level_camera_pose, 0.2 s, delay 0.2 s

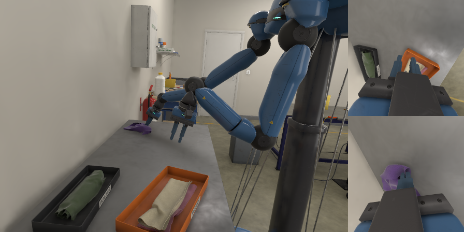R -168 449 1490, -47 88 4, 88 47 -7, 2. L 26 307 856, -25 97 4, 96 25 -14, 24. Base. Camera 469, 1 24 97, 100 -5 0
R458612622453588504588547493002 L507577464475597504596525486024 B500500500

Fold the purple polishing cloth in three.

R459609622449586504585552493000
